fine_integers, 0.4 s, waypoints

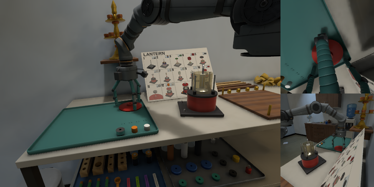R 686 -194 15, 0 1 -100, 82 -57 0, 128. Base. Camera 254 328 286, 55 -78 -30, -83 -55 -7
68574,-19420,1475,-27781,-14550,-35,12800,0,0,0

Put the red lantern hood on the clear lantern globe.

68596,-19434,802,-27795,-14556,-59,12800,0,-2,-2
